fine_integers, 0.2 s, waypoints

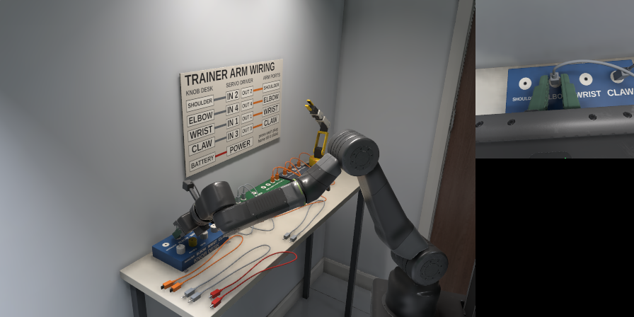R 740 217 878, 67 -22 -71, -31 -95 1, 17. Base. Camera 247 1079 1463, 32 -89 -34, -94 -33 -1
73998,21738,87779,27629,-4312,11299,1675,0,0,0

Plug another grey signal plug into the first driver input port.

72984,21963,88776,27662,-4473,11230,1675,-5,-6,1
